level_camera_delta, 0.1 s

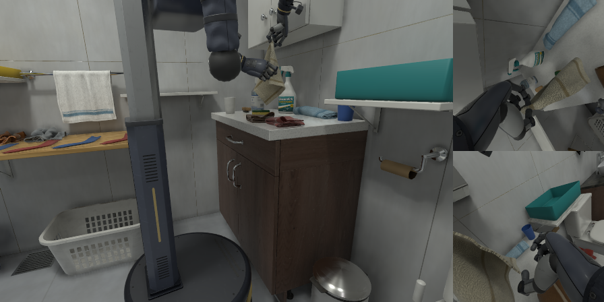R 188 -62 1043, 58 47 67, 76 0 -65, 29, tips 16 16 107, 16 77 108, 7 43 74, -10 41 66, -22 39 60. L 208 -210 1154, -70 65 30, -65 -40 -64, 0, tips 18 -38 107, 22 -53 107, 6 -45 63, -10 -43 56, -22 -42 51. Base. Camera 1000, -1 26 97, 100 3 0

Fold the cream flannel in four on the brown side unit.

R500501504501501499499t500500500i500500500m500500499r500500500l500500500 L500500500t501490494i499508496m500500500r500500500l500500500
